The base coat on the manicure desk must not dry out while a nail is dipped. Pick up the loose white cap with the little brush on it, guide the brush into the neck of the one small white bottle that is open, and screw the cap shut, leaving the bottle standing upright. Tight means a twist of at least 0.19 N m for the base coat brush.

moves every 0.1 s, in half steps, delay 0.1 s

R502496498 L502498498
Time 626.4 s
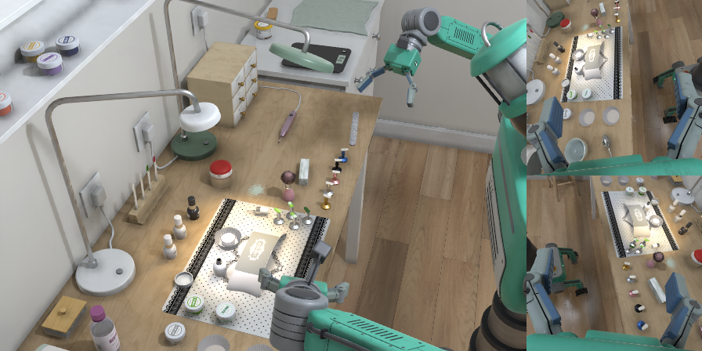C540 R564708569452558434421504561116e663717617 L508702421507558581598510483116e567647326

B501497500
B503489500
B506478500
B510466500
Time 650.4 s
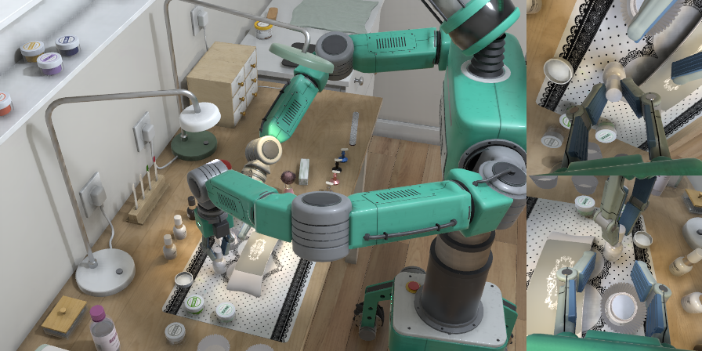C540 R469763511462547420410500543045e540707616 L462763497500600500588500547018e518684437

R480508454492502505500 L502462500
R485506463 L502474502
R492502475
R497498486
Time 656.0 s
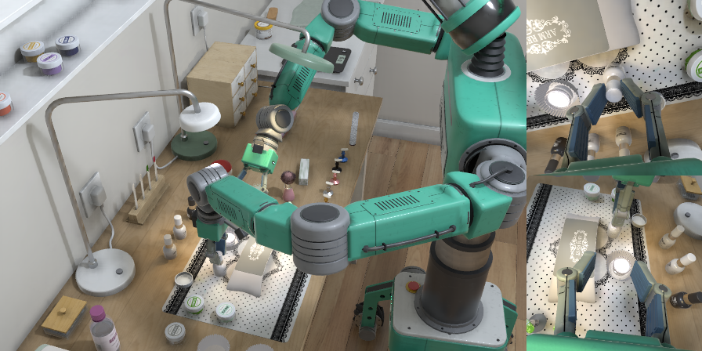C540 R478753530465557426410500543045e543683630 L462766497500600500464500407018e517691436

hold
hold
hold
R502496500
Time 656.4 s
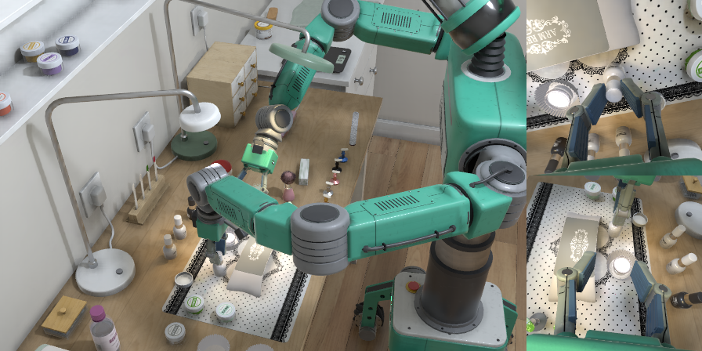C540 R478753530465557426410500543045e543683630 L462766497501600500464500407018e517691436

hold
R502496500
hold
hold
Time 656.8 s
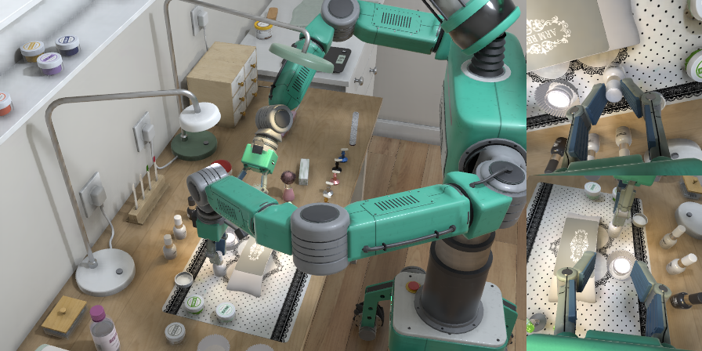C540 R478753529465557426410500543045e543683630 L462766497501600500464501407018e517691436

L502498500498500500523
hold
hold
L502498500500500500500
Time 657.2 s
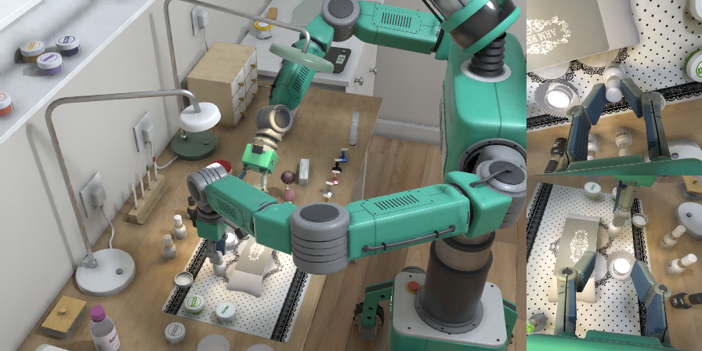C540 R478753529465557426410500543045e543683630 L462766497501600500464500407018e517691436

hold
hold
L504490502
L504464502500500502500
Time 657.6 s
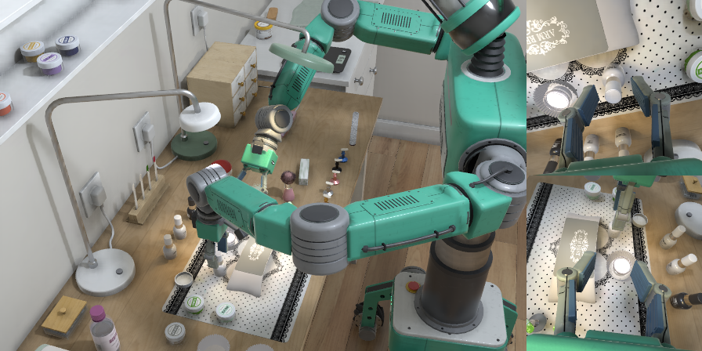C540 R478753529465557426410500543045e543683630 L462767497501600500464500407042e517691436

L510442499501500510500
L530442495507500532500e529476439
L547456490511500551500e548480407
L557466487514500563500e558492401
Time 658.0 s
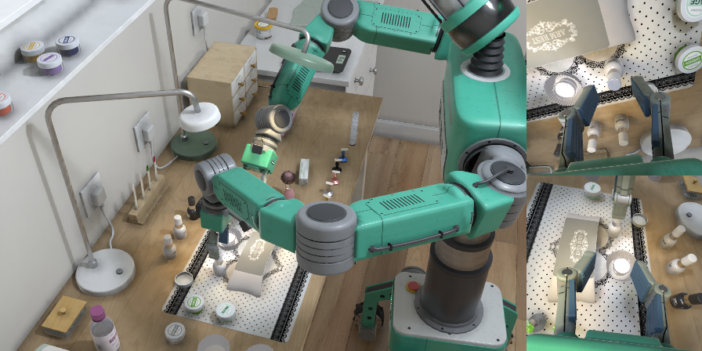C540 R478753529465557426410500543045e543683630 L465758497490599502465498407042e520686429

L563474488514500569500e558508409
L561480491516500565500e550526429
L552482495513502555500
L534488499509502537500
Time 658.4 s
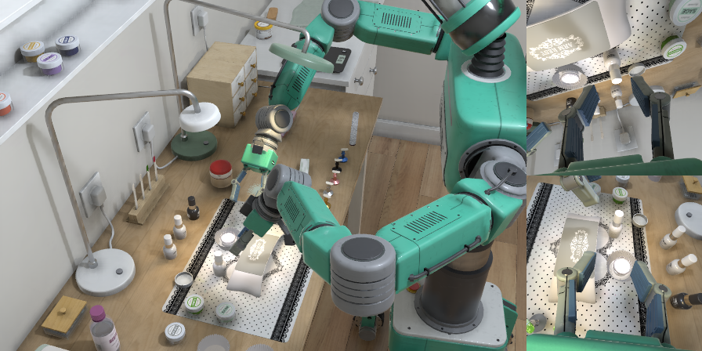C540 R478753529465557426410500543045e543683630 L477752494444582511468491406042e533687409

L514494501503500516500
hold
hold
hold
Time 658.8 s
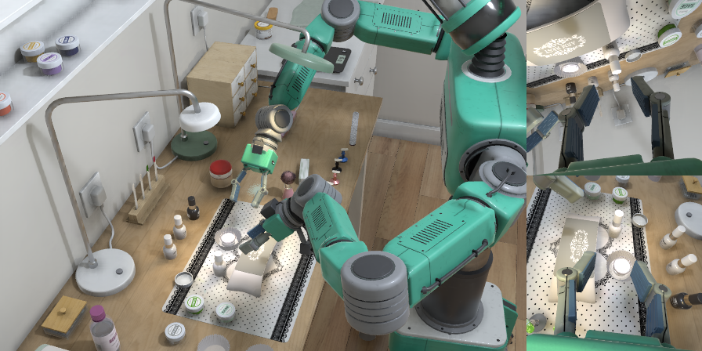C540 R478753529465557426410500543045e543683630 L481751493432571515469490406042e536690406

hold
hold
L502496502
hold
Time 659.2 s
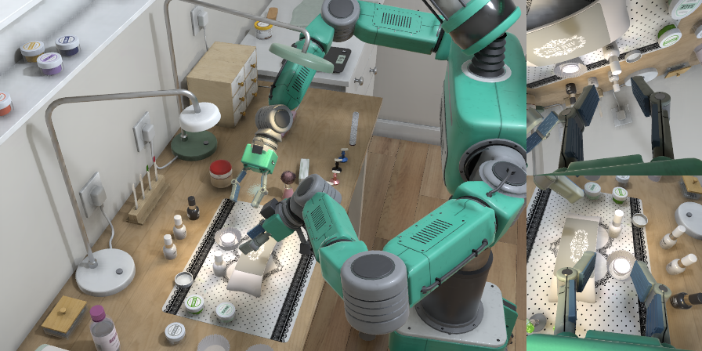C540 R478753529465557426410500543045e543683630 L481751493432572515469490406042e536690406

hold
hold
hold
hold
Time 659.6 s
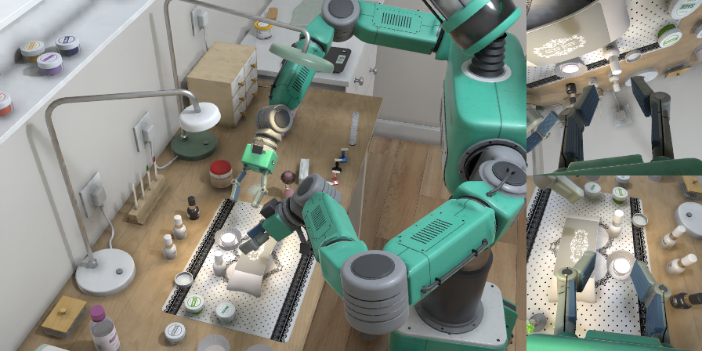C540 R478753529465557426410500543045e543683630 L481751493432572515469490406042e536690406

hold
hold
hold
hold
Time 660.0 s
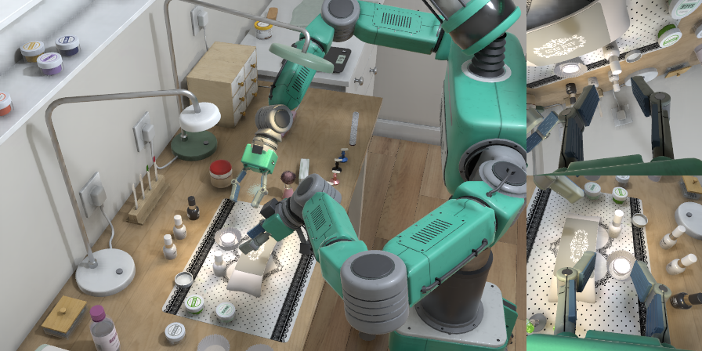C540 R478753529465557426410500543045e543683630 L481751493432572515469490406042e536690406

done
